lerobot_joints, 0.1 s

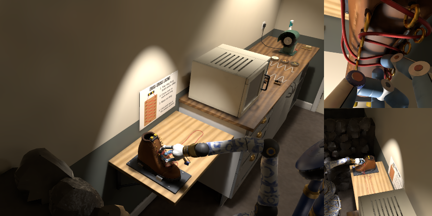R joints 65 19 84 105 -73 23 -8, 656 42 951, 87 4 -49, 12 95 30, 20, tips 0 27 99, 12 6 147, -12 7 147. Torso joints 256. Base. Camera 121 1125 2038, 38 -75 -54, -87 -48 5
{"j1.pos": 65.2, "j2.pos": 18.8, "j3.pos": 83.6, "j4.pos": 105.4, "j5.pos": -73.0, "j6.pos": 23.1, "j7.pos": -8.4, "grip.pos": 14, "thumb_x.pos": 0.0, "thumb_y.pos": 27.1, "thumb_z.pos": 98.8, "index_x.pos": 11.8, "index_y.pos": 6.4, "index_z.pos": 146.7, "middle_x.pos": -11.9, "middle_y.pos": 6.8, "middle_z.pos": 146.6, "t1.pos": 256.0, "forward.pos": 0.0, "left.pos": 0.0, "turn_left.pos": 0.0}

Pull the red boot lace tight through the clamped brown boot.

{"j1.pos": 64.9, "j2.pos": 18.7, "j3.pos": 83.1, "j4.pos": 105.6, "j5.pos": -73.4, "j6.pos": 22.7, "j7.pos": -7.8, "grip.pos": 15, "thumb_x.pos": 0.0, "thumb_y.pos": 27.0, "thumb_z.pos": 98.9, "index_x.pos": 12.4, "index_y.pos": 6.6, "index_z.pos": 146.8, "middle_x.pos": -11.7, "middle_y.pos": 6.8, "middle_z.pos": 146.6, "t1.pos": 256.0, "forward.pos": -0.1, "left.pos": 0.0, "turn_left.pos": 0.0}
